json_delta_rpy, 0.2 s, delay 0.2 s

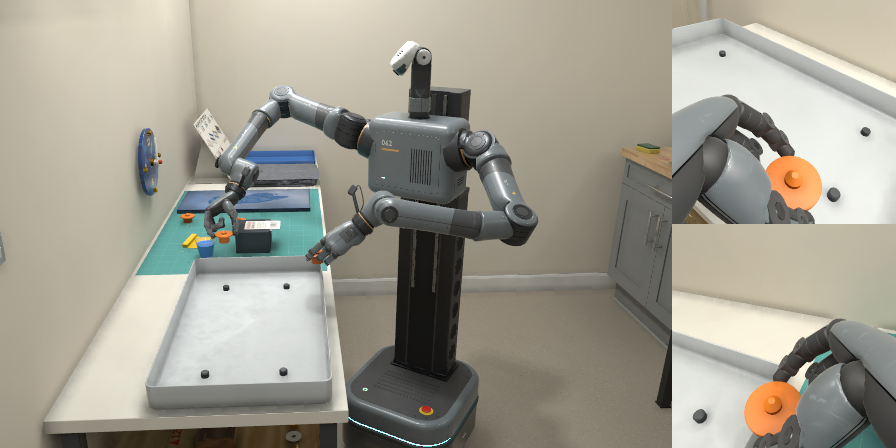R 521 -408 117, 42 52 -74, 70 -71 -11, 32, tips 17 11 124, 26 75 125, 6 44 70, -13 41 62. L 527 -66 125, -14 -67 -73, -99 7 12, 31, tips 17 -13 124, 26 -77 125, 6 -44 70, -13 -41 62. Base. Camera 1802 752 764, -81 -48 -34, -51 86 0

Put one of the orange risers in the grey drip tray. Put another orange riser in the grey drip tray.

{"right": {"grip": 0.17}, "left": {"position": {"x": -0.3, "y": -0.9, "z": 0.3}, "grip": 0.17}, "base": {"forward": 0.5, "left": 0.0, "turn_left": 1.6}}
